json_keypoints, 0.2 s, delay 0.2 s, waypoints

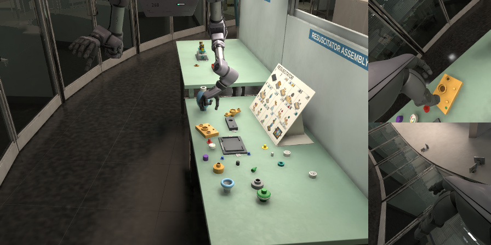R 451 -344 548, 69 -31 -65, 71 12 69, 96, tips 15 -12 123, 26 105 124, 5 106 125, -16 106 122, -40 102 103. L 63 204 152, 2 0 -100, 12 99 0, 57, tips 15 -11 125, 24 -83 125, 5 -82 125, -11 -40 66, -27 -38 59. Base. Camera 1737 -9 916, -89 4 -45, 5 100 -2
{"right": {"points": [367.9, -307.2, 626.1, 409.6, -351.4, 507.4, 492.0, -337.2, 587.8], "thumb": [15.0, -12.1, 123.1], "index": [25.9, 105.4, 124.4], "middle": [5.0, 106.3, 125.3], "ring": [-16.1, 106.2, 121.7], "little": [-39.7, 102.0, 103.2]}, "left": {"points": [60.2, 204.0, 272.0, 67.4, 241.6, 152.0, 57.9, 165.6, 152.0], "thumb": [14.9, -10.8, 124.5], "index": [23.7, -82.6, 125.2], "middle": [5.0, -82.0, 125.2], "ring": [-11.3, -40.4, 66.4], "little": [-27.1, -37.7, 59.5]}, "base": [0.0, 0.0, 0.000]}

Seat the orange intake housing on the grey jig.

{"right": {"points": [367.5, -306.5, 626.4, 408.5, -350.7, 507.6, 491.4, -336.6, 587.5]}, "left": {"points": [59.1, 205.2, 271.8, 66.3, 242.9, 151.8, 56.9, 166.8, 151.9], "thumb": [14.8, -10.4, 124.5], "index": [23.7, -82.5, 125.6], "middle": [5.0, -81.6, 125.6], "ring": [-11.3, -40.4, 66.5], "little": [-27.1, -37.0, 59.1]}, "base": [56.5, -25.0, -0.001]}
